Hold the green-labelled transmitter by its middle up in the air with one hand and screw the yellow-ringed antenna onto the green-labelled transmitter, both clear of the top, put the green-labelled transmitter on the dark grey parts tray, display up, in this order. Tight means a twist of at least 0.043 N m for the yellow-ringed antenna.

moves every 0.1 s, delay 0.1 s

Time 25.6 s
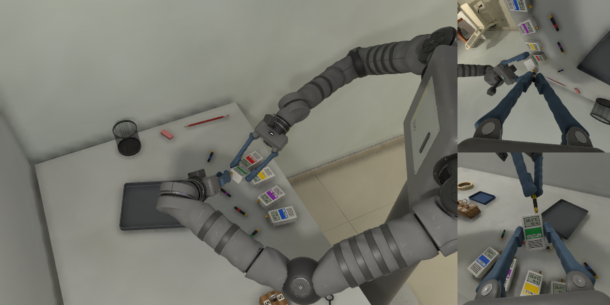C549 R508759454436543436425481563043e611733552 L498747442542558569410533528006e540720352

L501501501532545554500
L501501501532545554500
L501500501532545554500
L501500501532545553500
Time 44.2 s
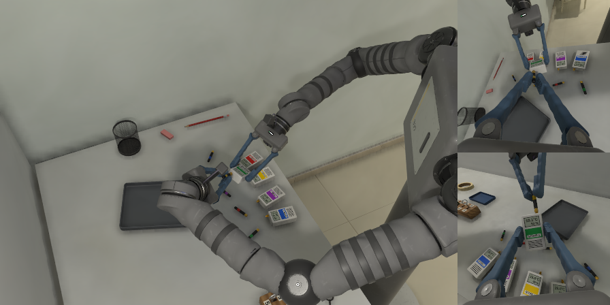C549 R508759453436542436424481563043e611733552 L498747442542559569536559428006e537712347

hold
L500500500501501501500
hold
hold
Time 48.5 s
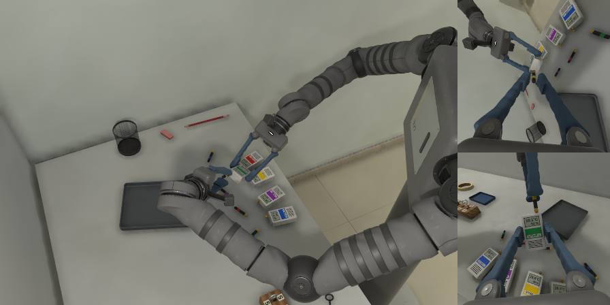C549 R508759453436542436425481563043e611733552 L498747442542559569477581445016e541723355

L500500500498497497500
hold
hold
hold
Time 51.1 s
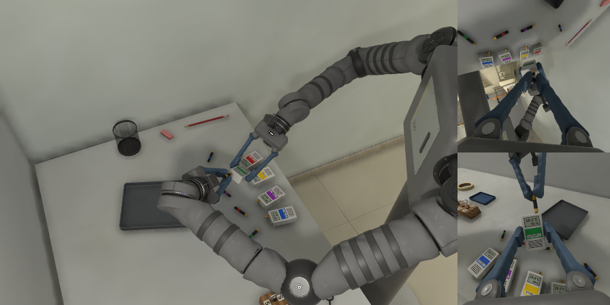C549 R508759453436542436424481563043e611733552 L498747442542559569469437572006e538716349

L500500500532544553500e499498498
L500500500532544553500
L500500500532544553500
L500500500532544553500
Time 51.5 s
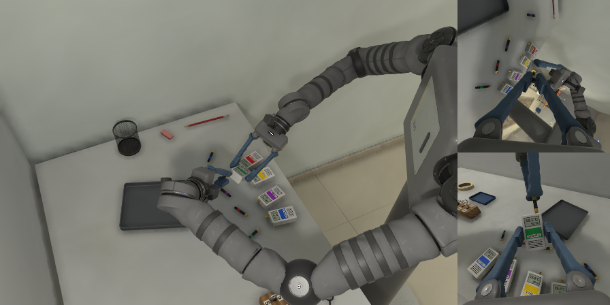C549 R508759453436542436424481563043e611733552 L498747442542559569542420543006e538715348

L500500500531544552500
L500500500531544552500
L500500500531544552500
L500500500532545553500
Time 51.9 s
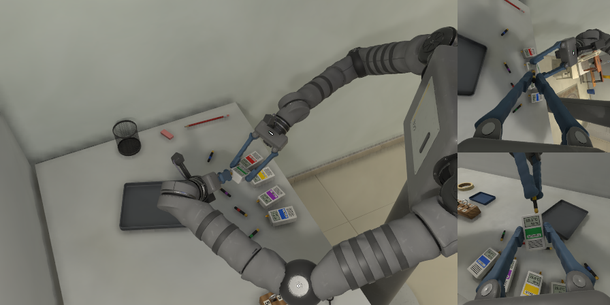C549 R508759453436542436424481563043e611733552 L498747442542559569587453487006e537713347

L500500500532545553500
L500500500532545552500e500499500
L500500500532544552500
L500500500532544552500
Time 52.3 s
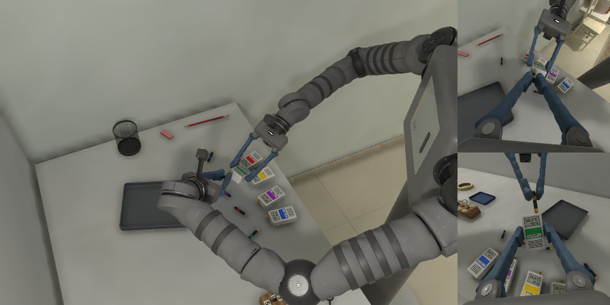C549 R508759453436542436425481563043e611733552 L498747442542559569577517439006e537712347

L500500500530542550500
L500500500522531537500
L500500500513518522500
hold
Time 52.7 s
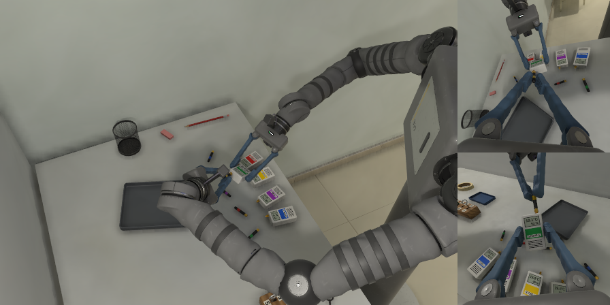C549 R508759453436542436425481563043e611733552 L498747442542558569534560428006e537712346

hold
L500500500500501501500
hold
L500500500500500500523
hold
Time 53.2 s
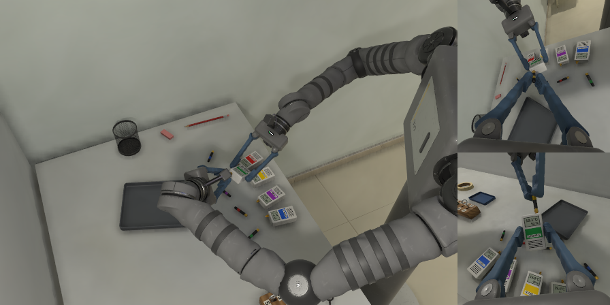C549 R508759453436542436425481563043e611733552 L498747442542559569531562428006e537712346

hold
hold
hold
hold
hold
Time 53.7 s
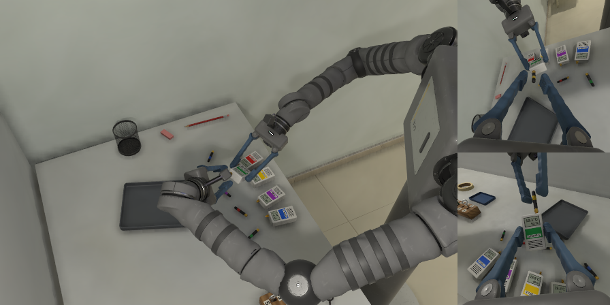C549 R508759453436542436425481563043e611733552 L498747442542558569531563428030e537712346

hold
L500499499
R500501501 L498497496
R500502502 L496495494
R496503502501501499500 L494492490
R490504501502502497500 L492489487499499499500
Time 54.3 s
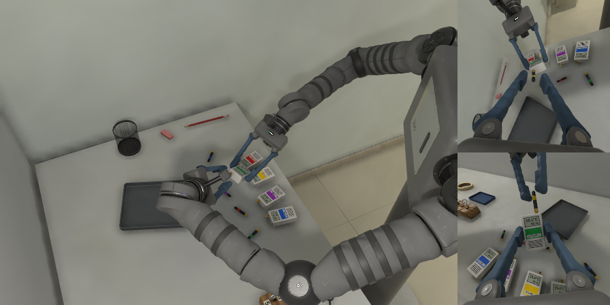C549 R508760454436543436425481563043e611733552 L497746441542559569531563428030e537711346

R479504499503504493500 L491487485498498497500
R468504497504505490500e465494485 L490486483497497496500
R455503495505507486500e451490477 L490486484497496495500
R445502493506509484500e440484470 L491487485497495494500
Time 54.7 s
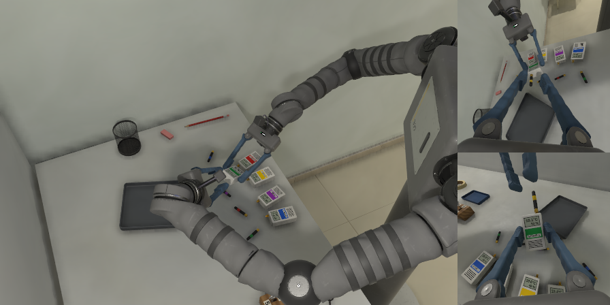C549 R499761453437551441426486566043e602732548 L494742436542559569535560428030e536707344

R438500492507511482500 L492489487496495494500
R434500491508512482500 L493489488496494493500
R434502491508513481500 L493491489495494493500
R435506491509514482500 L494492489496494493500
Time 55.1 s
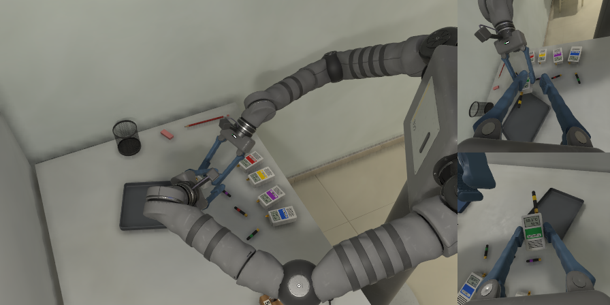C549 R479762451443566452432495573043e581724535 L492738432542559569544554428030e535705343

R441514491509514482500 L494492490496494493500
R447521493509514483500 L495492491496494493500
R458529494509514484500 L495492491496494493500
R468534496509513486500 L496493492496495493500
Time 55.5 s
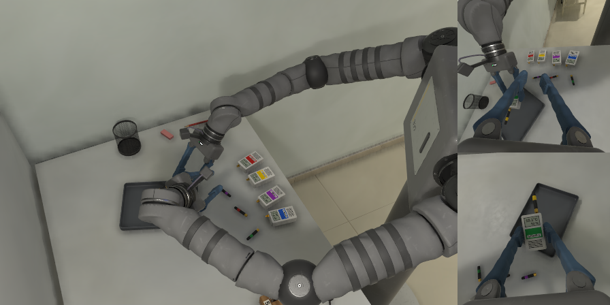C549 R461767448452581466443501582043e564715514 L490736429542559569552547429030e535703342

R479534498508511489500 L496494493497496495500
R487529500506509492500 L497496495497497496500
R493521501 L498497497
R497514501
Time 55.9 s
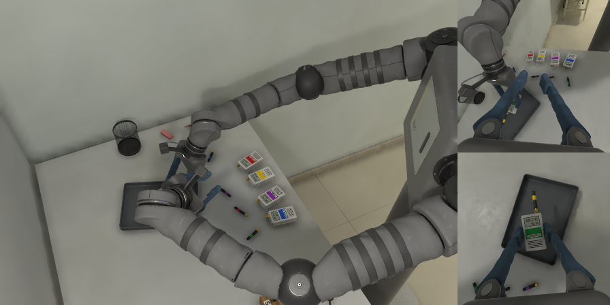C549 R456777448458588476452501588043e559711499 L489734427542559569557542429030e534701342

R498507500501502499500
hold
hold
hold
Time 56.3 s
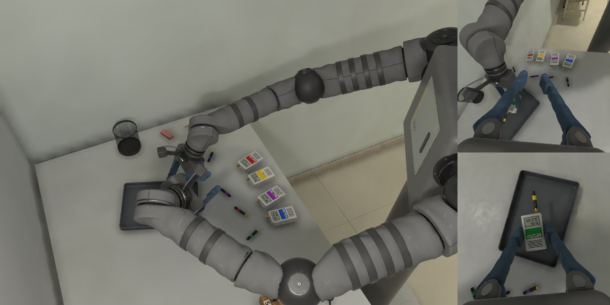C549 R456779447458588478454500589043e558710496 L489734427542559569558541429030e534701342

hold
R500502500
R500504500
R500510500501500500500
R500515500
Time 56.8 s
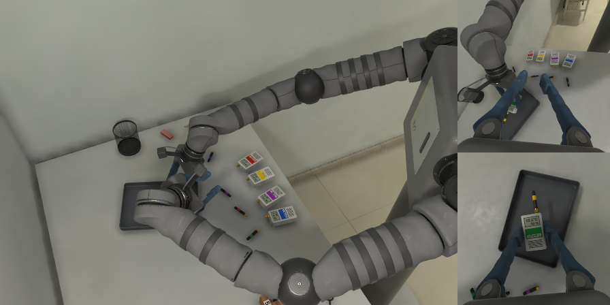C549 R455780448458588478454500589043e558711496 L489734427542559569558541429030e534701342

R500519500
R500520500
R500517500
R500514501
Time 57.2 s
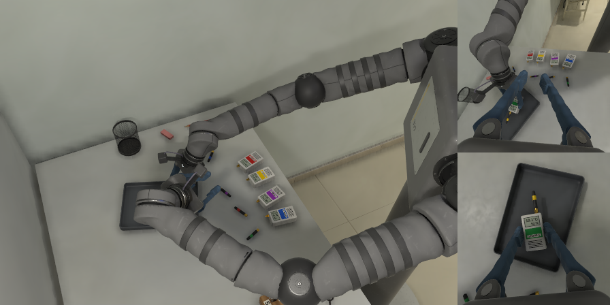C549 R456786448459588478454500589043e559712492 L489734427542559569558541429030e534701342

R500509500
hold
hold
hold
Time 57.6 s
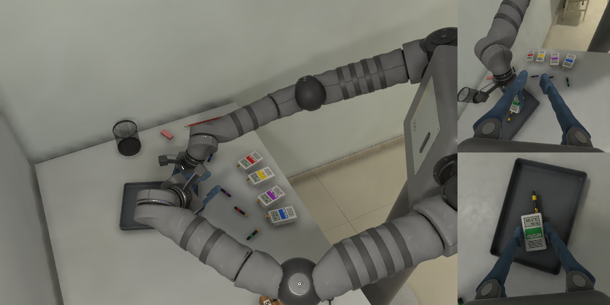C549 R455787448459588479454500589043e559713491 L489734427542559569558541429030e534701342

R500500500
hold
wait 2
R500500500500500500516
hold
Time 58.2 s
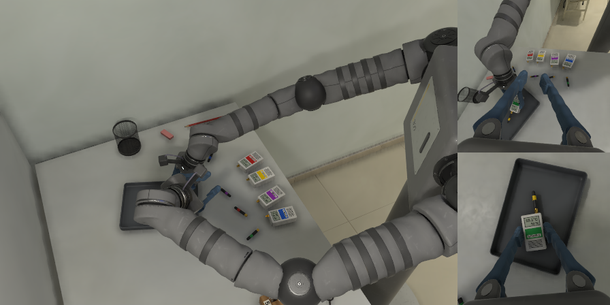C549 R455787448458588479454500589043e559713491 L489734427542559569558541429030e534701342

hold
hold
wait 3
R500497500
R501492500
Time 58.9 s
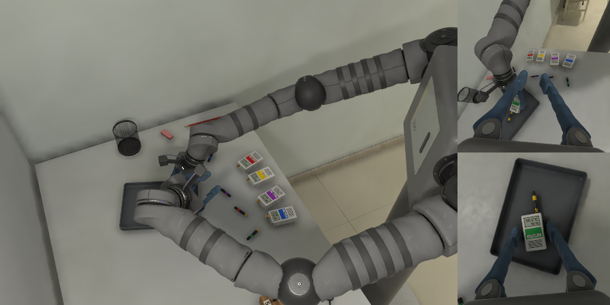C549 R455787448458588479454500589059e559713491 L489734427542559569558541429030e534701342

R503483502
R506475504
R512467507
R519462509
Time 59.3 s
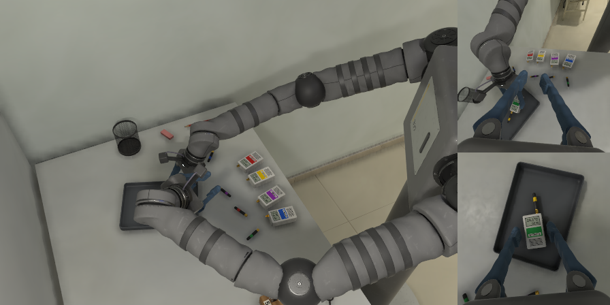C549 R456782448458588479454499589059e559712498 L489734427542559569558541429030e534701342

R525460512
R528461514
R526466514
R522473512
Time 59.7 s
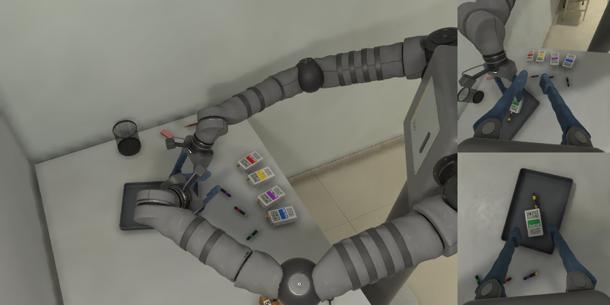C549 R464770452458588479454499589059e561709513 L489734427542559569558541429030e534701342

R516482508
R510489505
R505494502
hold
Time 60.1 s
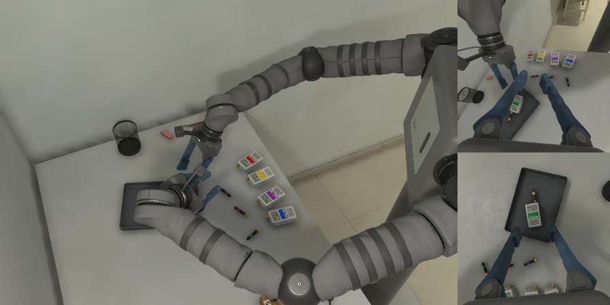C549 R469764454458588479454499589059e562707519 L489734427542559569558541429030e534701342

hold
hold
hold
hold
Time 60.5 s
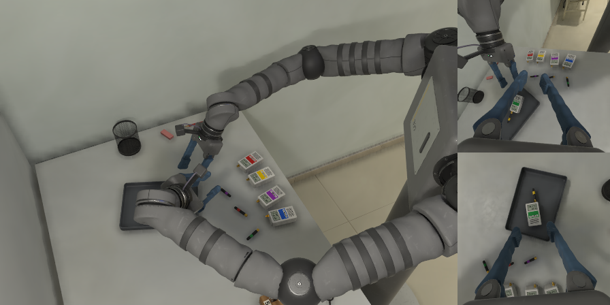C549 R469763455458588479454500589059e562707519 L489734427542559569558541429030e534701342

hold
hold
hold
hold
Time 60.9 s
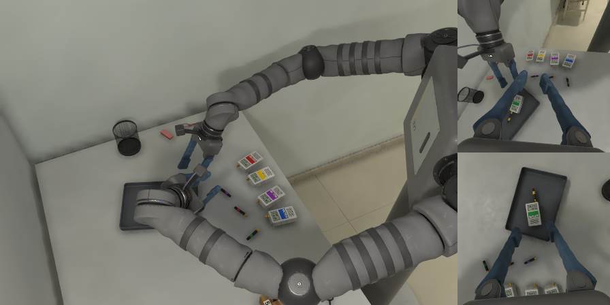C549 R469763455458588479454500589059e562707519 L489734427542559569558541429030e534701342

hold
hold
hold
hold
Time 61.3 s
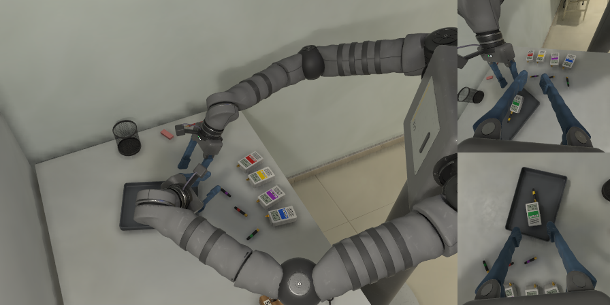C549 R469763455458588479454500589059e562707519 L489734427542559569558541429030e534701342

done
